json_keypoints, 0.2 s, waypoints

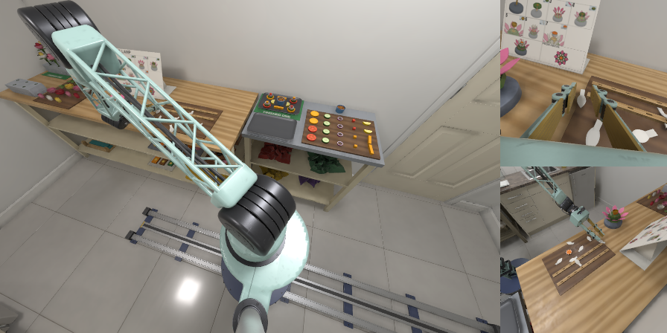R 930 -598 61, 23 -88 -42, -96 -26 2, 39. Base. Camera 3 141 745, 18 -55 -81, -95 -31 0
{"arm": {"points": [902.6, -492.9, 111.7, 958.9, -590.2, 60.2, 901.5, -605.8, 61.3]}, "base": [0.0, 0.0, 0.000]}

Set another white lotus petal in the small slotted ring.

{"arm": {"points": [902.7, -493.2, 108.6, 958.9, -590.8, 57.5, 901.5, -606.3, 58.7]}, "base": [-0.1, 0.0, 0.000]}
